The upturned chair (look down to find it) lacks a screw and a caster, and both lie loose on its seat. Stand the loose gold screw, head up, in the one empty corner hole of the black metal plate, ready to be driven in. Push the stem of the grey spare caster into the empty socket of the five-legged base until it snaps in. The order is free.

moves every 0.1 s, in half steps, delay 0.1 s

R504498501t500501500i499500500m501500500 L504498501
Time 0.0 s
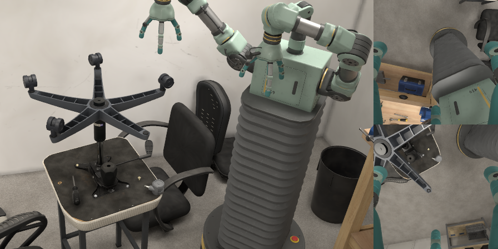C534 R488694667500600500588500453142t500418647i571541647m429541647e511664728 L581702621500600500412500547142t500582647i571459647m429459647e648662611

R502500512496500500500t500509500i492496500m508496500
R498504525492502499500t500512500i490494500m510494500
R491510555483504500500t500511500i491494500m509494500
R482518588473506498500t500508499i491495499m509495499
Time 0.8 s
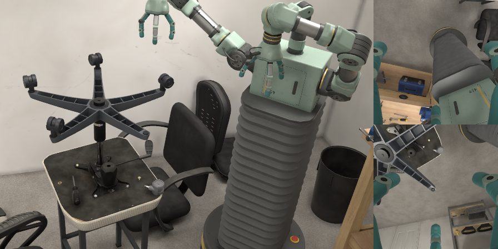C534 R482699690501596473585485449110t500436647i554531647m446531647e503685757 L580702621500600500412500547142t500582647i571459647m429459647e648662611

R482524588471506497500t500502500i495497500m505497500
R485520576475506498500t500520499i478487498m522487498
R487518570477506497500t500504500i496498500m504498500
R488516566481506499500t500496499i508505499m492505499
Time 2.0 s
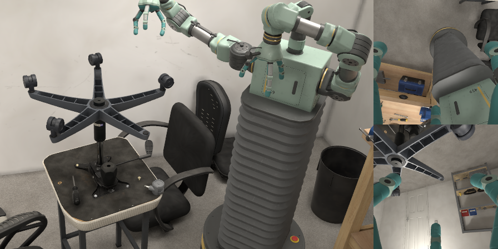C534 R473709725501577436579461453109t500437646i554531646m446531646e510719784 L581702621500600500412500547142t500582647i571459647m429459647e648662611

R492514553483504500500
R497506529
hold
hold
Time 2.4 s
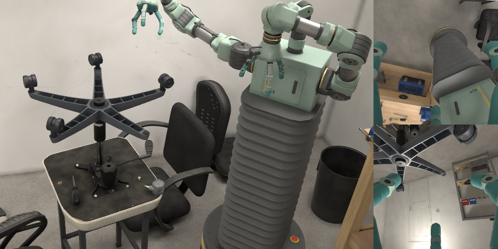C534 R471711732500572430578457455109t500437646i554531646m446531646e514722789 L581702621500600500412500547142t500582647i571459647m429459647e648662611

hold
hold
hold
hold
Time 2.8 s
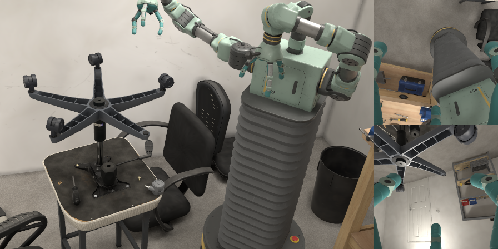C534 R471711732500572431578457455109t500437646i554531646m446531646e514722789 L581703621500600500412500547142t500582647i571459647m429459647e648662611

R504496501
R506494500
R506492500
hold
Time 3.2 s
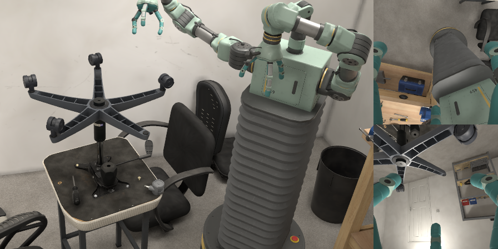C534 R471711732500572431578457455109t500437646i554531646m446531646e514721789 L581703621500600500412500547142t500582647i571459647m429459647e648662611

R506496502
hold
hold
hold
R509500484497498501500t500511500i492495500m508495500
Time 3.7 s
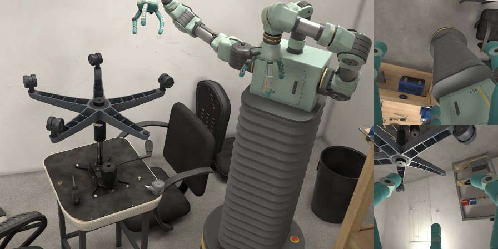C534 R472711732500572431578457455109t500437646i554531646m446531646e514721789 L581702621500600500412500547142t500582647i571459647m429459647e648662611

R514506460492494503500t500514500i489494500m511494500
R523514421489488506500i489494500m511494500
R530520387483484510500i489494500m511494500
R538526358480480513500t500502500i495497500m505497500
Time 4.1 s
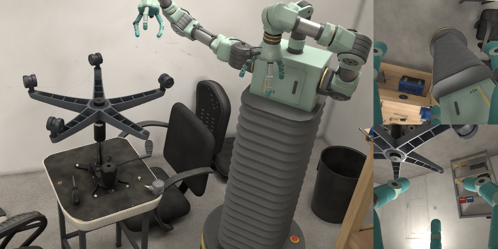C534 R474713722501568427582457461082t500451647i542525646m458525646e510728786 L581702621500600500412500547142t500582647i571459647m429459647e648662611

R544528343474476516500t500503500i496497500m504497500
R549530336474474516500t500504500i496498500m504498500
R549530336472474515500t500505500
R549532334472474515500t500501500i499500500m501500500
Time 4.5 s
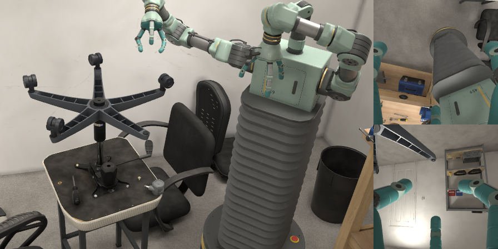C534 R480717698505560420589460476073t500454647i538522646m462522646e507735781 L580703621500600500412500547142t500582647i571459647m429459647e648662611

R548534334472476515500t500510499i488493498m512493498e469506459
R546534331472476515500t500502500i500499500m501499500
R546534331472474517500t500510498i489493497m511493497
R546534333472474517500t500497501i505503501m495503501
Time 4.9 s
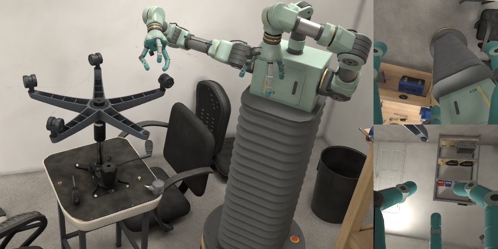C534 R488724667514546412594467498059t500461646i532518646m469518646e500735773 L581703621500600500412500547142t500582647i571459647m429459647e648663611

R545534335472476515500t500497501m495503501
R542534336472476515500t500495501
R543536334472476515500
R541536333474476517500e451448377
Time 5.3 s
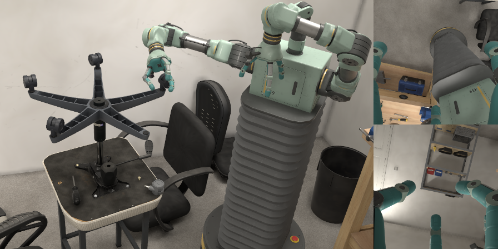C534 R496729639525534409596476517067t500458647i536521647m464521647e492728759 L581702621500600500412500547142t500582647i571459647m429459647e648663612

R541536333474478517500e454456363
R539536333476484516500e461468346
R538538330477490514500e469492337
R535536328480500511500e480502337
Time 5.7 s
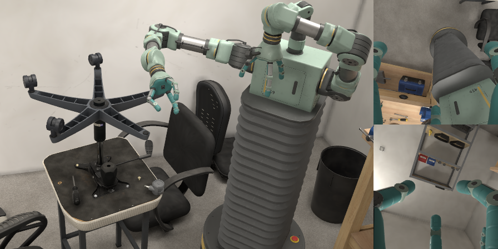C534 R502734611532524409594487530068t500458647i536521647m464521647e485722736 L581703621500600500412500547142t500582647i571459647m429459647e648662611

R532534330484508509500
R530532329488516508500
R530532329489522506500
R532538334490526504500
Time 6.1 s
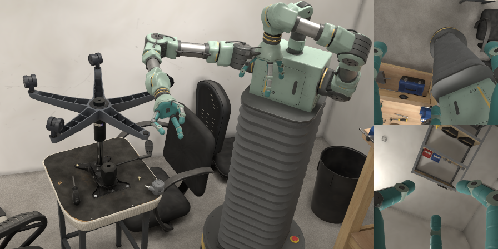C534 R506739587528519406596493527068t500458647i536521647m464521647e484721716 L581703621500600500412500547142t500582647i571459647m429459647e648662611

R534548346491530501500
R537574377492536493500
R539602408492544482500
R540636443493552474500
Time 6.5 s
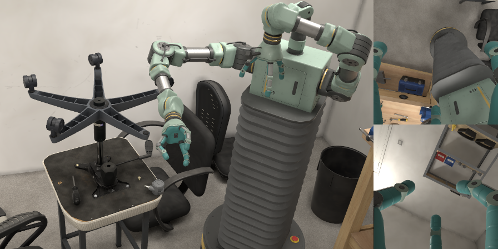C534 R512750560509512401599491508068t500458647i536521647m464521647e492719684 L581703621500600500412500547142t500582647i571459647m429459647e648662611

R543656463494556467500e553612396
R546664477495556465500e558638409
R543654483494552467500e567646419
R537624489495542474500e564628437
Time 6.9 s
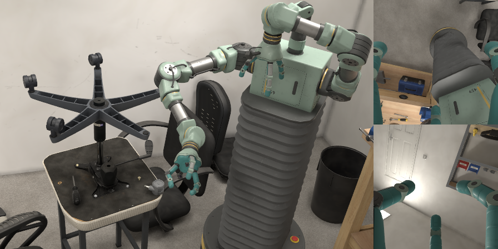C534 R518775555481510402594472479068t500458647i536521647m464521647e501738669 L581702621500600500412500547142t500582647i571459647m429459647e648662611

R527586492497532481500e551592458
R517546496e534554475
R509520499e519526486
Re510510491
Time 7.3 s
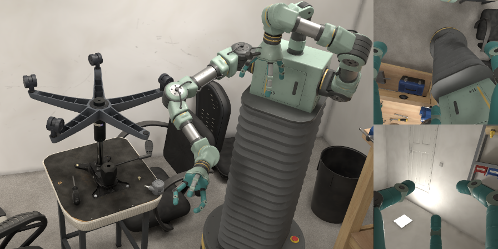C534 R521787553469511406587464467068t500458647i536521647m464521647e507750664 L581703621500600500412500547142t500582647i571459647m429459647e648662612

hold
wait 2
R501496503500500500500
hold
R504496501e501524507
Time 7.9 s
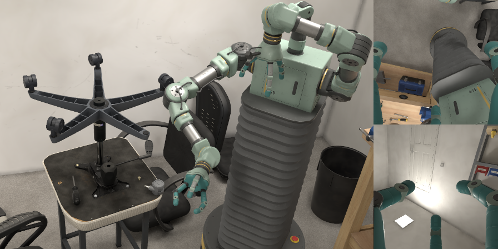C534 R521787553469511406587464467068t500458647i536521647m464521647e507750664 L581703621500600500412500547142t500582647i571459647m429459647e648662611

R504496501e501548518
Re505568526
Re508572529
Re512574529
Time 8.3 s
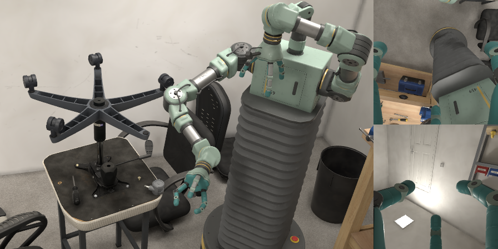C534 R521787553469511406587464467068t500458647i536521647m464521647e507759668 L581702621500600500412500547142t500582647i571459647m429459647e648662612

Re517574526
Re523574524
Re528572522
Re533570520
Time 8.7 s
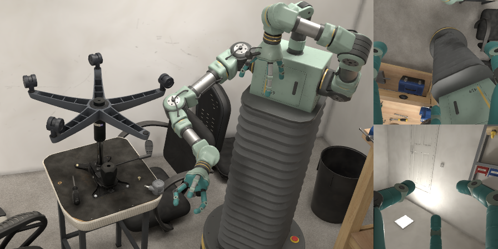C534 R521787553469511406587464467068t500458647i536521647m464521647e509768671 L581703621500600500412500547142t500582647i571459647m429459647e648662611

Re538568518
Re542568515
Re547566512
Re550564509
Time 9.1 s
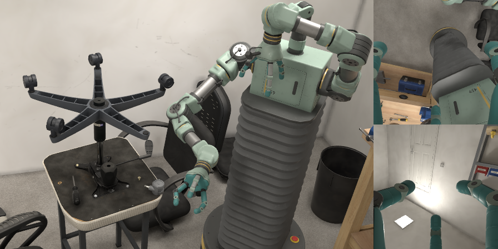C534 R521787553469511406587464467068t500458647i536521647m464521647e516782676 L581702621500600500412500547142t500582647i571459647m429459647e648662611

Re555558507
Re559556504
Re561552503
Re563548499
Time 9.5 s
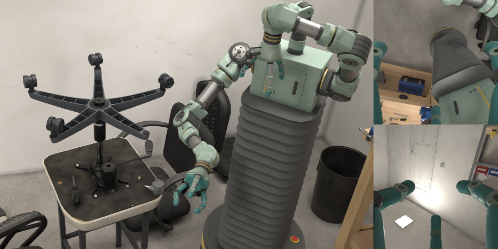C534 R521787553469511406587464467068t500458647i536521647m464521647e525792677 L581702621500600500412500547142t500582647i571459647m429459647e648662611

hold
Re531518497
hold
hold
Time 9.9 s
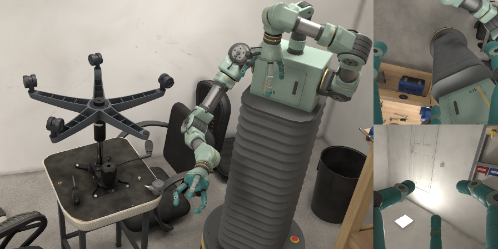C534 R521787553469511406587464467068t500458647i536521647m464521647e530796677 L581702621500600500412500547142t500582647i571459647m429459647e648662611

hold
hold
R498504514505502498500
R494516532513506494500
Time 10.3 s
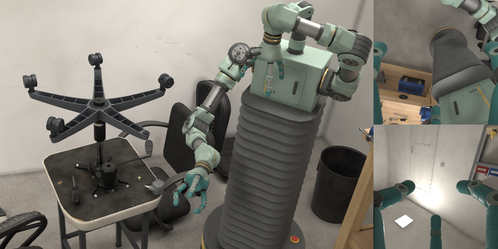C534 R521788554469511406587464467068t500458647i536521647m464521647e531796678 L581703621500600500412500547142t500582647i571459647m429459647e648662611

R484538562525510491500
R476558592538514487500
R470576617550518483500
R467586631558520480500
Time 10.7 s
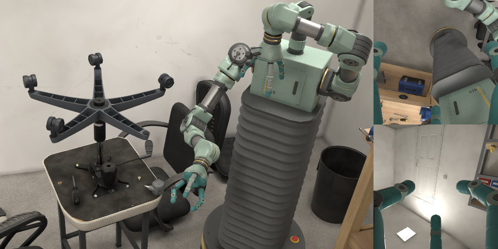C534 R517797567463530412582465454068t500458647i536521647m464521647e528799685 L581702621500600500412500547142t500582647i571459647m429459647e648662611

R464590637560522479500
R464590637560522479500
R463590634559522481500
R463590634559522481500
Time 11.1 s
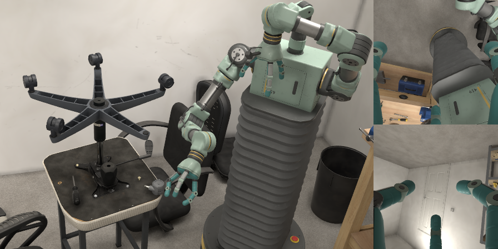C534 R511813589459561432571475434068t500458647i536521647m464521647e527802694 L581702621500600500412500547142t500582647i571459647m429459647e648662611

R463590634558520478500
R464588637557518476500
R464582638554512472500
R463578645553506470500
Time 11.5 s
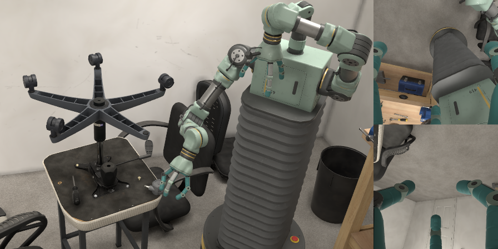C534 R505829612464584460562490422068t500458647i536521647m464521647e527804702 L581703621500600500412500547142t500582647i571459647m429459647e648662611

R464572649549500464500
R462566653547498459500
R464562649543496457500
R468556638538496459500
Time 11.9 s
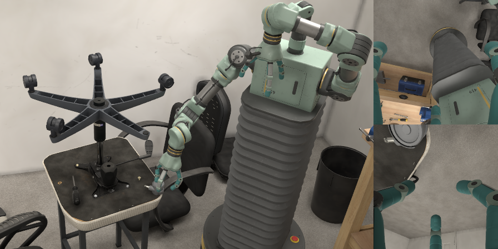C534 R499840635481596482561497421068t500458647i536521647m464521647e523803710 L581702621500600500412500547142t500582647i571459647m429459647e648662611

R476542609530496469500
R485528576522496479500
R494514543512498487500
hold
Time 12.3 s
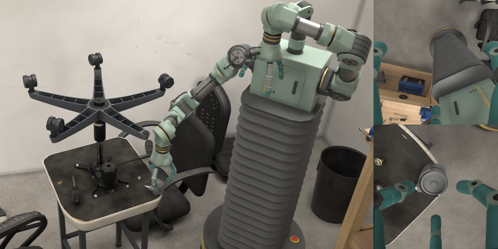C534 R495848653499600499562500422068t500458647i536521647m464521647e516799721 L581702621500600500412500547142t500582647i571459647m429459647e648662611

hold
hold
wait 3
R501498498
hold
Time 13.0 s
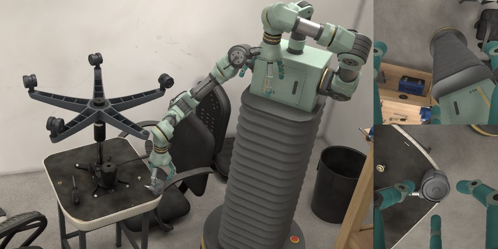C534 R495848654500600499562499422068t500458647i536521647m464521647e516799721 L581702621500600500412500547142t500582647i571459647m429459647e648662611

hold
R502496501
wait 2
R502508501
R504520501502502501500
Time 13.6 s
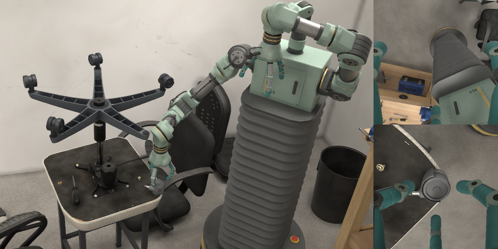C534 R495848654500600499562499422068t500458647i536521647m464521647e516799721 L581702621500600500412500547142t500582647i571459647m429459647e648662611

R504540501
R504552501502504501500
R504552501
R504542501
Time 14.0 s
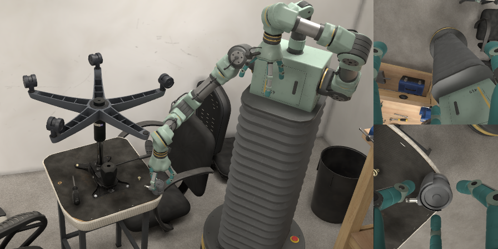C534 R495857654500600500561500421068t500458647i536521647m464521647e519801720 L581703621500600500412500547142t500582647i571459647m429459647e648662611

R502524501499502502500
hold
hold
Rt500504500i496498500m503498500
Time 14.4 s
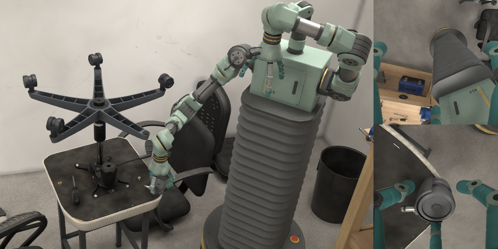C534 R495860654500600500560500420068t500458647i536521647m464521647e521802720 L581702621500600500412500547142t500582647i571459647m429459647e648662611

Rt500508500i494496500m506496500
Rt500510498i487492497m513493497
Rt500503500i498498500m502499500
Rt500504500i497498500m503498500
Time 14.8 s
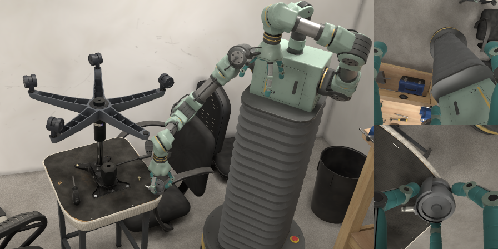C534 R495860654500600500560500420051t500466646i528516646m471517646e521802720 L581702621500600500412500547142t500582647i571459647m429459647e648662611

Rt500515496i484491494m516490494
Rt500528488i466481481m533480481
Rt500535482i459476471m541476471
Rt500531484i463479475m538478475
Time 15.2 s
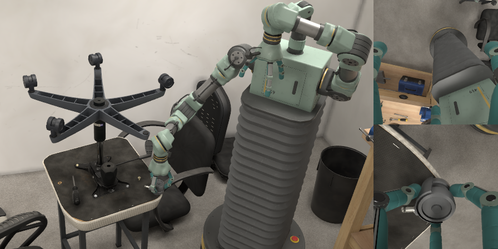C534 R495860654500600500560500420046t500469646i526515645m472516645e521802720 L581703621500600500412500547142t500582647i571459647m429459647e648662611

Rt500529486i466480478m536479478
Rt500527488i467481480m534480480
Rt500526489i467482481m533480481
Rt500525489
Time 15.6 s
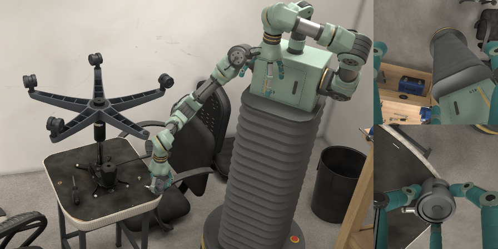C534 R495860654500600500560500420046t500469645i527515645m472516645e521802720 L581702621500600500412500547142t500582647i571459647m429459647e648662611

Ri468483482
hold
hold
R503482497498502499500
R506464491496506500500
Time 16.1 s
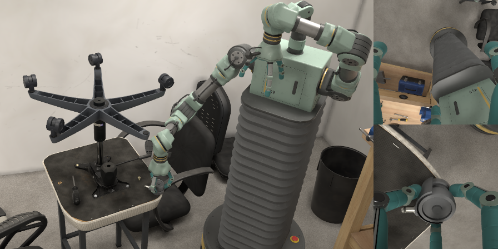C534 R495860654500600500560500420046t500469645i527515645m472516645e521802720 L581702621500600500412500547142t500582647i571459647m429459647e648662611

R510434476486516503500e494498498
R516410459477526504500e497500497
R525394439467538506500e504504491
R531390424458548507500e512508481
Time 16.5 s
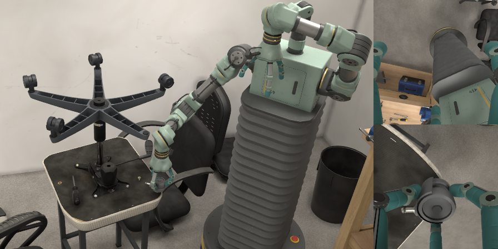C534 R496852650498600494554496416046t500469645i527515645m472516645e520802720 L581703621500600500412500547142t500582647i571459647m429459647e648662611

R533388412454554507500e523516468
R535388406449556508500e534522458
R536386405449558510500e542524444
R536386405447558509500e551526432
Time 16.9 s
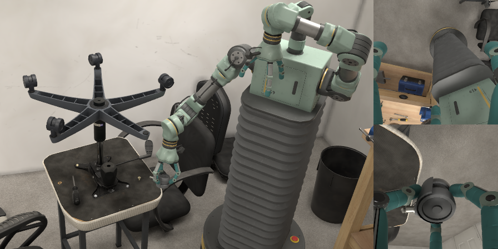C534 R501834636489595471529476408046t500469645i527515645m472516645e523804716 L581702621500600500412500547142t500582647i571459647m429459647e648662611

R531384411447558509500e558524424
R525380422447558509500i468484482m533481481
R514372439445556508500
R505366457444556510500
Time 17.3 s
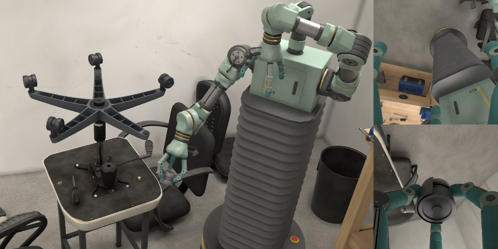C534 R505815620471582451501449414046t500469645i527515645m472516645e532808705 L581703621500600500412500547142t500582647i571459647m429459647e648662611

R495362470444554510500
R491362479446552511500i470480482
R488360482444552510500
R487358484444552512500i474474483m527481484e522480429
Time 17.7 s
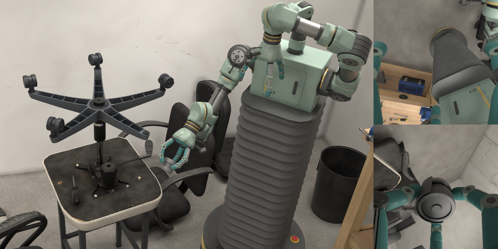C534 R504790613448560440479422441045t500466646i521522645m480516644e542808691 L581702621500600500412500547142t500582647i571459647m429459647e648662611

R485356483444552512500i485471487m510483492e515472424
R486356481444552512500t500528490i494472492m500488499e511464420
R485358483444552512500t500526491i498472494m497490501e510458416
R484364485444554512500t500524492i501472495m495491501e507454419
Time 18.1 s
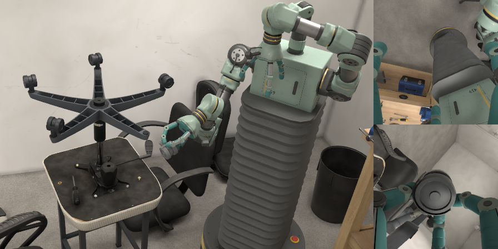C534 R500766610427538443471407476037t500463647i514521643m489513641e544803678 L581702621500600500412500547142t500582647i571459647m429459647e648662611

R475384497444554512500t500522492i503474495m491493501
R465410512444554512500t500521493i503477496m487494502
R452448533445554513500t500520494i493488495m500495498
R444480549447554513500t500526492i478486488m515494492
